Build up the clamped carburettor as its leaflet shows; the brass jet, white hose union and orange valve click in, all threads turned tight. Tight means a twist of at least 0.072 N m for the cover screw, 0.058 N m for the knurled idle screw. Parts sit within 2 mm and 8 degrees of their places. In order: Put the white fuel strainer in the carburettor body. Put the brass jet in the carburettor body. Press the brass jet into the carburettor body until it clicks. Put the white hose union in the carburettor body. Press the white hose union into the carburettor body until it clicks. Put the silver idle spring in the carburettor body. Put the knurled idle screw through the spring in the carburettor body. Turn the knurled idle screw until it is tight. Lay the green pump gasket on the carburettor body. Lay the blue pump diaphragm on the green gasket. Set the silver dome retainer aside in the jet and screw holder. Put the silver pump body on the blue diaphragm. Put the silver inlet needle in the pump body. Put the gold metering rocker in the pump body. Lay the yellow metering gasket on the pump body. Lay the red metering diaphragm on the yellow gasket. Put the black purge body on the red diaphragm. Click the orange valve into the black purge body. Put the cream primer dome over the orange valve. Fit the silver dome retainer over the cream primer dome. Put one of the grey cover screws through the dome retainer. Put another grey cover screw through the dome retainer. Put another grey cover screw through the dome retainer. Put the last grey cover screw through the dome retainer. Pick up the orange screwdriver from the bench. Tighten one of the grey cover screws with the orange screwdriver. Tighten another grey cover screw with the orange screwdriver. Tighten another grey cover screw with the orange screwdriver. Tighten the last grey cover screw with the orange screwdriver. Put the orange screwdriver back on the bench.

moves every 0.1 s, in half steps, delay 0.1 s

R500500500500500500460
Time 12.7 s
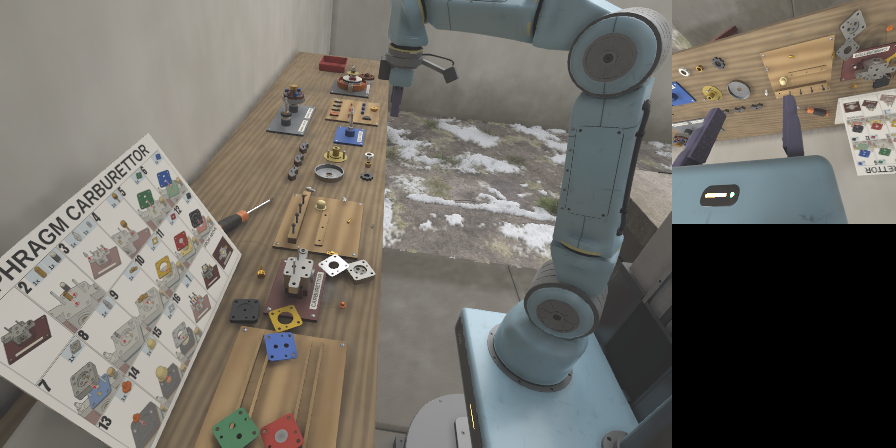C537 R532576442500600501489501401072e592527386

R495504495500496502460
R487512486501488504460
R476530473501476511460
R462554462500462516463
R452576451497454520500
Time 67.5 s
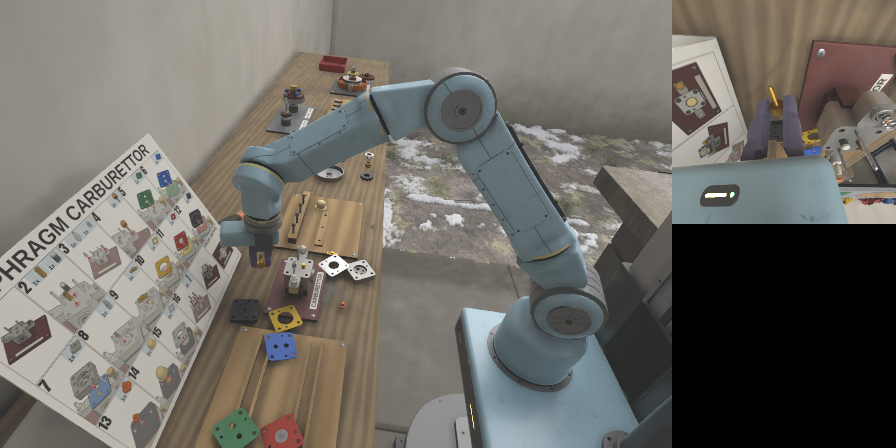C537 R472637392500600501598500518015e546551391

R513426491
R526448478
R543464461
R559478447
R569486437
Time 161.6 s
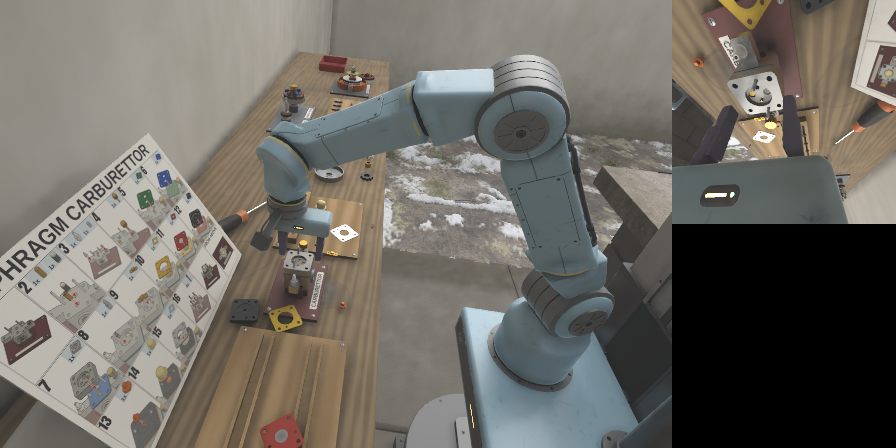C537 R484624387499600500401499511056e556540364

R529482532500482500463
R549498551500470498500
R565512570500460498500
R575518580500452500500
R583522589500448500500
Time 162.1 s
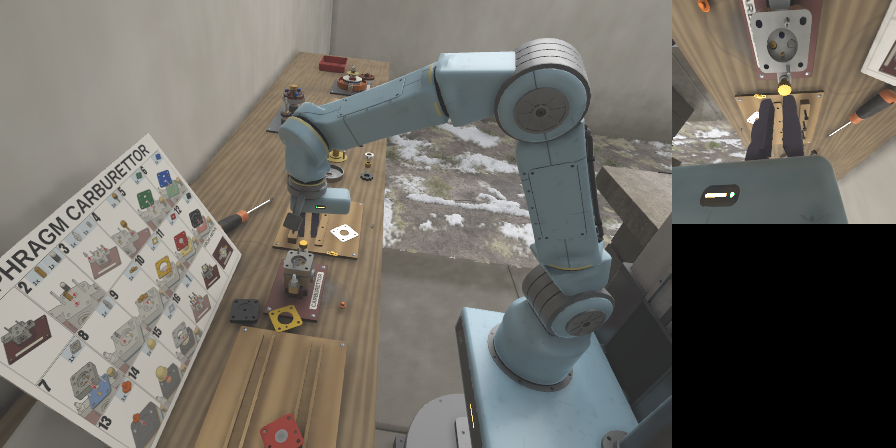C537 R493621397499600500401499490011e563536370

R582522586500448500500
R580522586500448498500
R582522586502448499500
R582522586502448500500
R576522583502452500500
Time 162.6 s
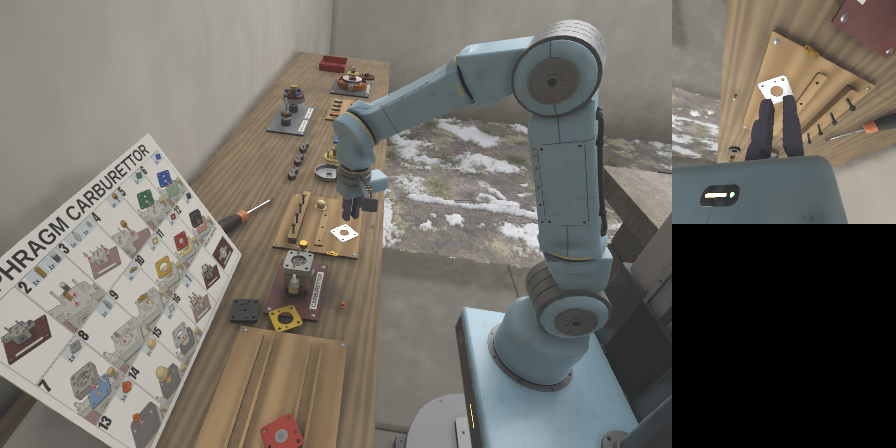C537 R516627421500600500417500444011e573532381

R563524569502460499500
R546526548500470498500
R526528527500482500500
R511528513
R501520502
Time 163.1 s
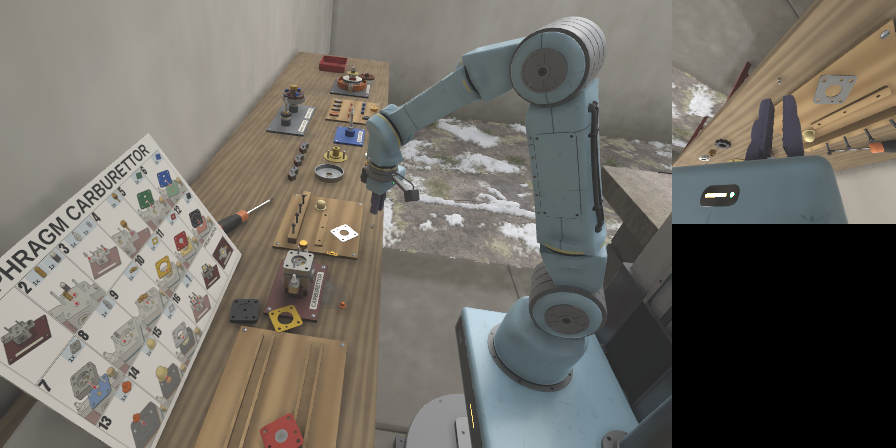C537 R531634437500600500440500420011e575532390

hold
hold
hold
hold
R500514500500498498500
R500528500
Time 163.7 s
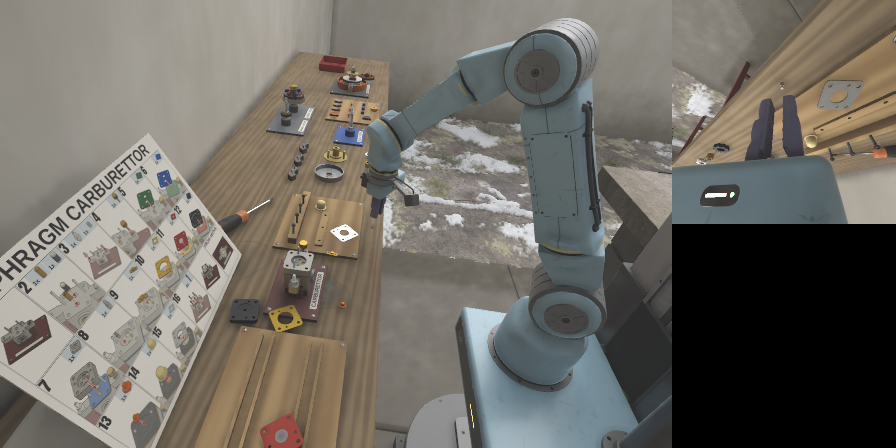C537 R531637438500600500440500420011e574533391

R500532500
R502528500
R502520500
R502512500
hold
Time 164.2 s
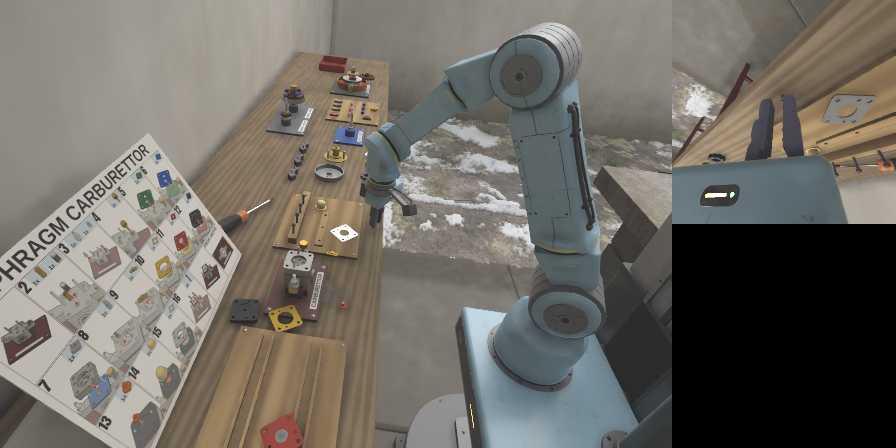C537 R531643438501600501441501419011e570535393

hold
hold
R500500502500500500489
hold
hold
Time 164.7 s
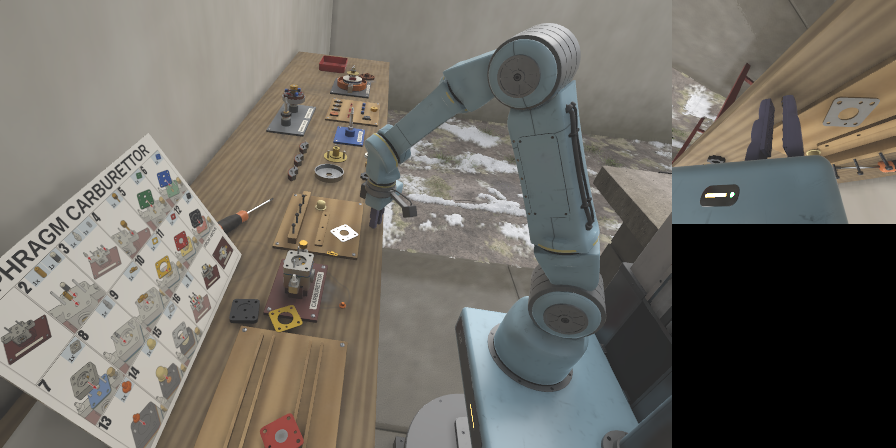C537 R532644438501600501441501419011e570535394

hold
hold
hold
hold
hold
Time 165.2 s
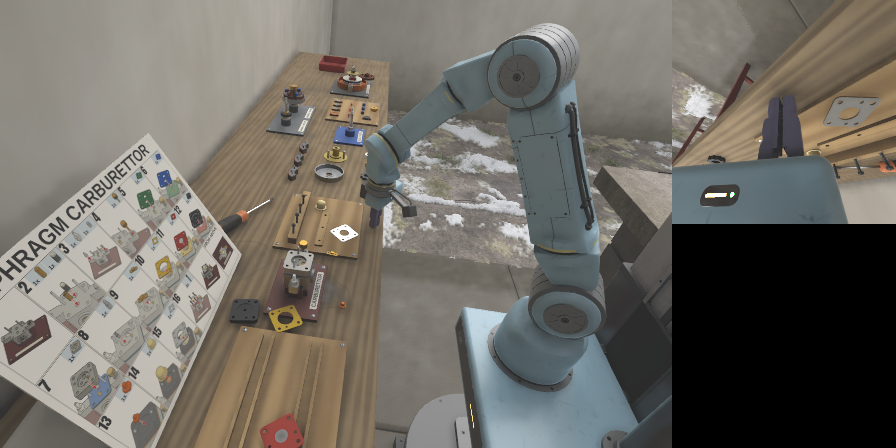C537 R531644438501600501441501419002e570536394

R500486498
R497472495
R486464482500492500500
R474466465500482500500
R458466438500472500500
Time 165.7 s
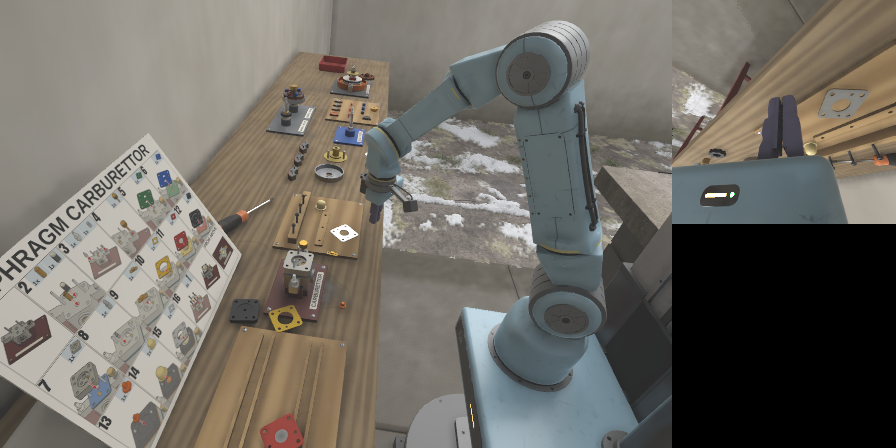C537 R530639436501600501443501418002e572534391

R444466420500466500500
R435468412500462500500
R435470412498460500500
R434468409498458500500
R434466407500458500500
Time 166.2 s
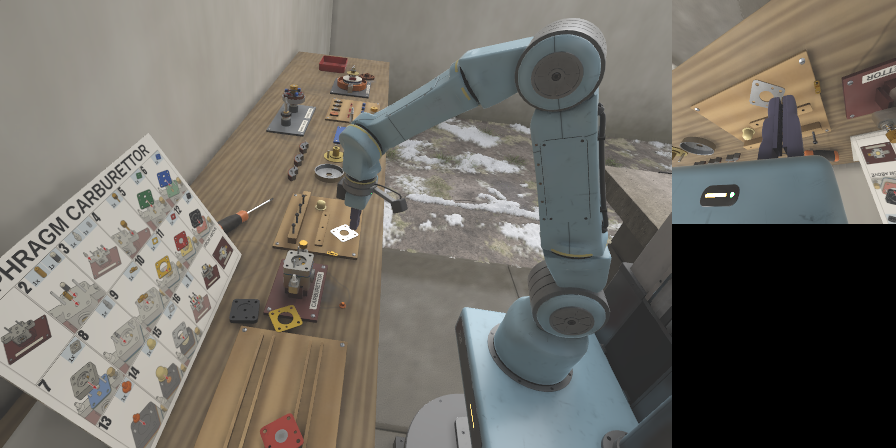C537 R516630416501600501471501404002e574532383

R436468410500460500500
R434468409500460500500
R438472417500462500500
R445476422500464500500
R459492442498474500500
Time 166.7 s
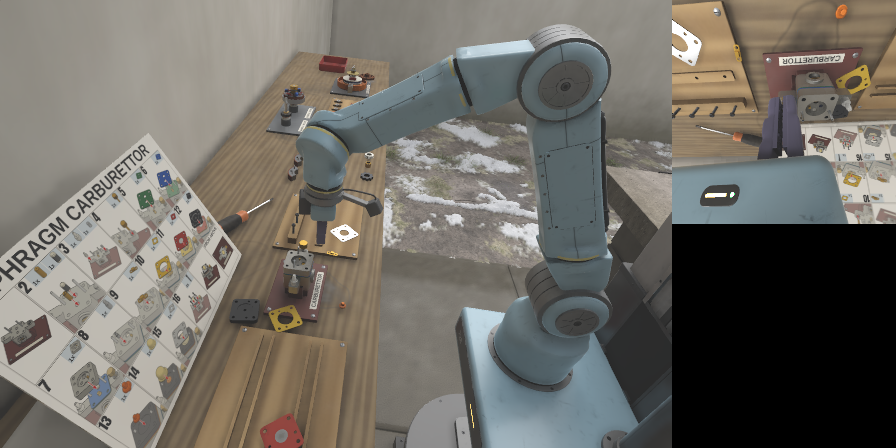C537 R498621391501600501509501400002e569533376

R472508462498484500500
R486522482500492500500
R496528493
R500520500
hold
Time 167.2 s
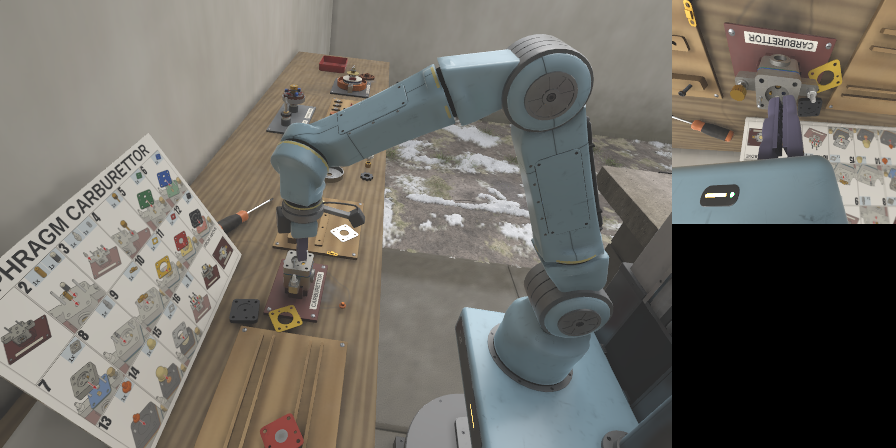C537 R491624382501600501523501403002e563536374

hold
R500500500
R498502500
R496504499500500502500
R496506499
R500506502
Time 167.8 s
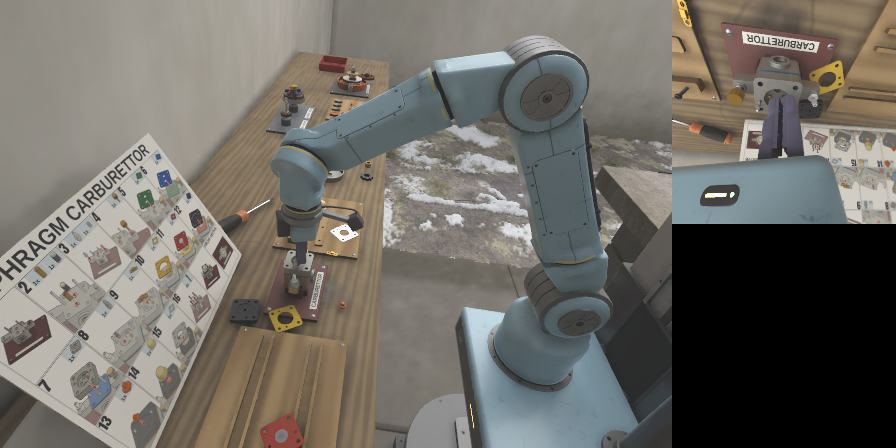C537 R491625382500600501523501403002e563536374

R500506502
R500504500
R500504500
R500504500
hold
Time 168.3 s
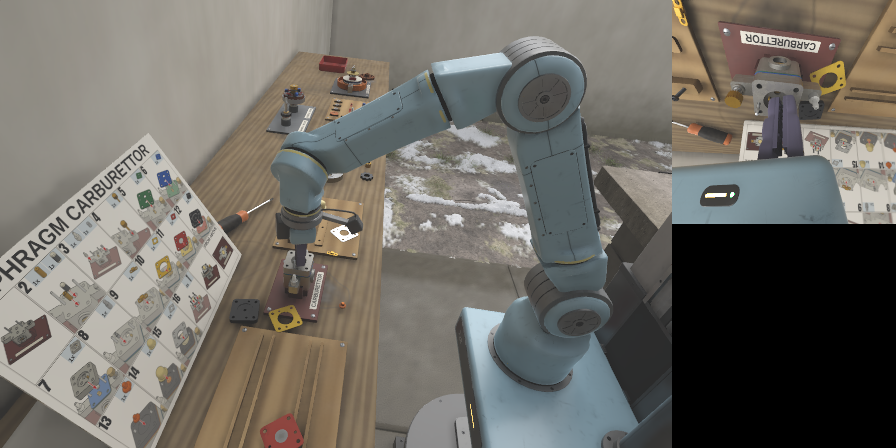C537 R490627382500600501523501403002e562536374

hold
hold
R500500500500500500510
R500500500500500500504
hold
R500498498
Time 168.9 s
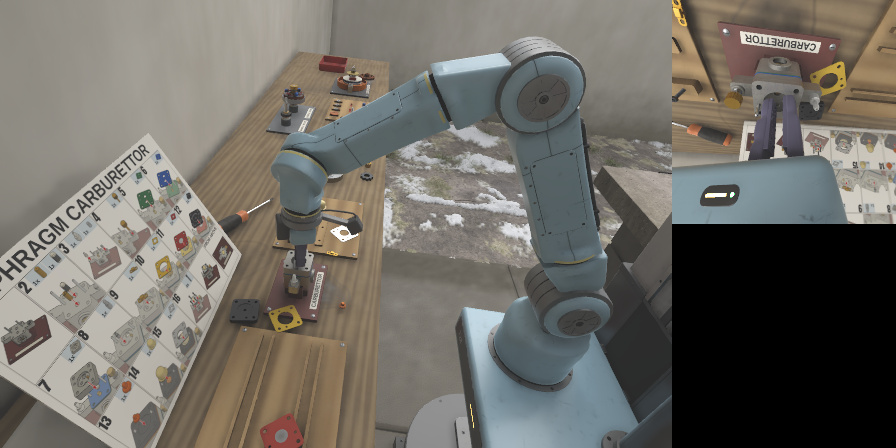C537 R491627382500600501523501403011e562536374

hold
hold
hold
R500492500
R500482500
R500474500
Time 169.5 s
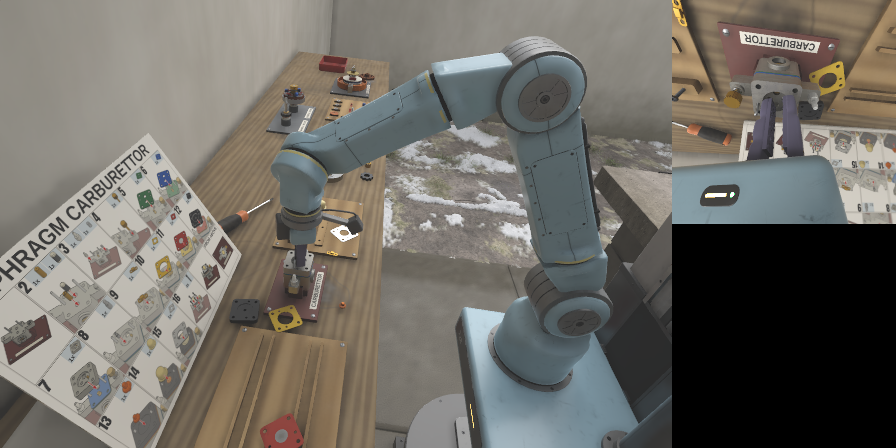C537 R491626382500600501523501403010e563536374

R500474498
R500484498
hold
hold
R501486502
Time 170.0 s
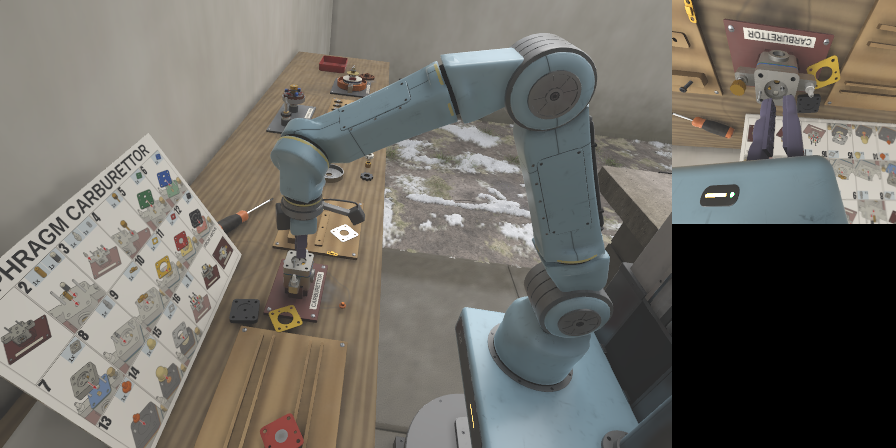C537 R491621382500600501523501403010e565535374

R504476507500502500504
R511486521500510500500
R521506538500520500500
R533526560500530500500
R539538574500536500500
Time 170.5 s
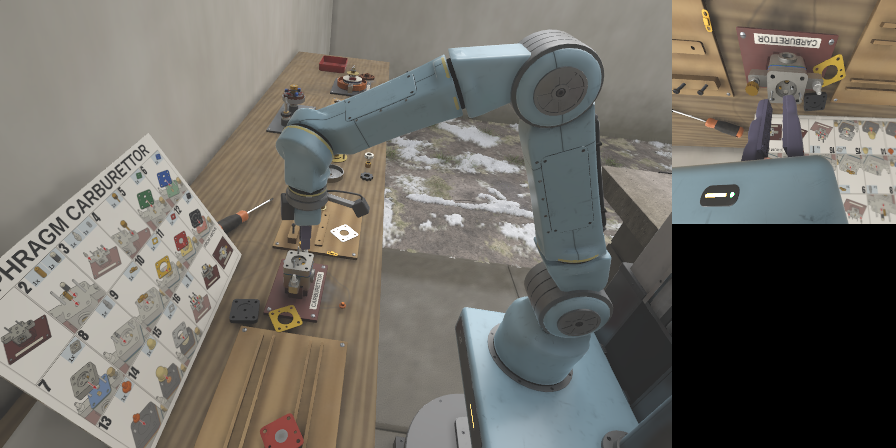C537 R493619386500600501516501401014e567534375

R542546580500538500500
R542548579500538500500
R536544563500532500500
R526540546500522500500
R514534526500512500500
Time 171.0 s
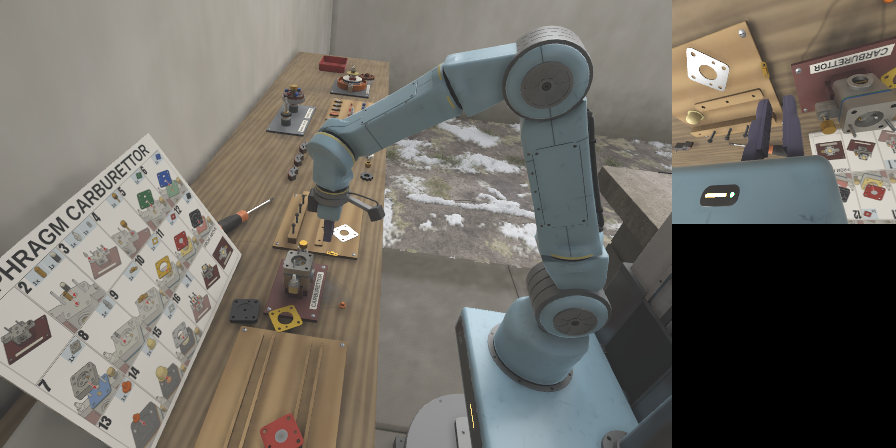C537 R504631406500600500483500402014e568534381

R506530510
R500518500
hold
hold
hold
